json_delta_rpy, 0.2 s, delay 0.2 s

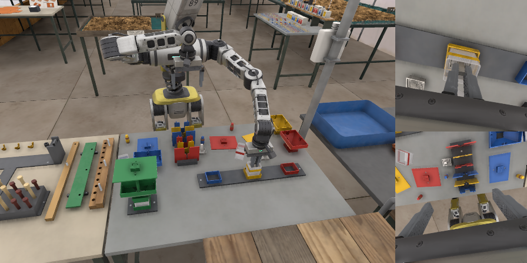R 342 -5 1174, 0 0 -100, 0 -100 0, 110. L 599 257 876, 0 0 -100, -7 -100 0, 11. Base. Camera 1273 -194 1651, -76 20 -61, 23 97 3

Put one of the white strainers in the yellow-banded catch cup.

{"left": {"position": {"x": 0.5, "y": 0.7, "z": -1.1}, "grip": 0.08}}
